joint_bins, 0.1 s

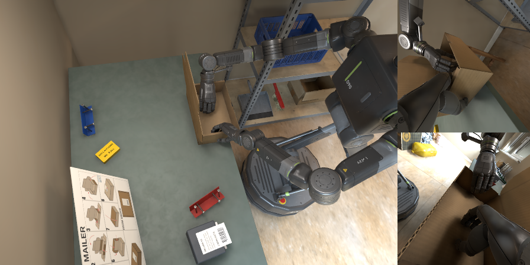R joints 52 20 -33 44 75 -83 -86, 556 -199 817, 0 0 -100, 2 100 0, 38, tips 14 21 124, 21 73 125, 4 74 125, -13 75 122, -28 77 109. L joints 74 22 -104 81 61 -24 -22, 543 -7 834, 48 4 -87, -6 100 1, 5, tips 14 -44 122, 22 -64 125, 4 -64 124, -13 -63 122, -28 -63 109. Torso joints 342. Base. Camera 820 513 1960, -15 -44 -88, -98 15 9

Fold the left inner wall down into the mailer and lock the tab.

128 128 128 128 128 128 128 103 128 128 128 128 128 128 128 128 128 128 128 128 128 128 128 123 128 132 128 115 127 135 0 128 129 128 128 127 128 128 128 128 128 127 128 129 127 128 128 128 128 128
